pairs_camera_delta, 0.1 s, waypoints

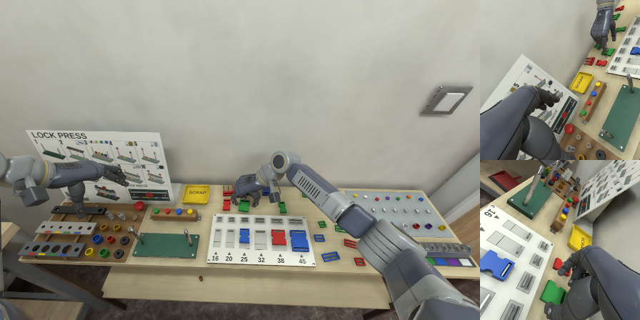R 18 156 738, 0 72 70, -99 -8 9, 31, tips 15 15 124, 16 78 125, 7 44 74, -10 40 65, -21 39 60. L -348 95 526, 0 71 70, -54 59 -60, 96, tips 15 12 123, 21 -106 124, 4 -106 125, -13 -107 122, -28 -104 102. Base. Camera 1481, 0 -71 -70

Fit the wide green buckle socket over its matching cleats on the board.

R: position x=+1 y=-14 z=+24 rotation rx=+0.3 ry=+0.5 rz=+1.1 grip=-1 thumb thumb_x=+0 thumb_y=+0 thumb_z=+0 index index_x=+0 index_y=+0 index_z=+0 middle middle_x=+0 middle_y=+0 middle_z=-1 ring ring_x=+0 ring_y=+0 ring_z=+1 little little_x=+1 little_y=+0 little_z=+0 | L: position x=+1 y=+0 z=-1 | base forward=+0 left=+0 turn_left=+0.0
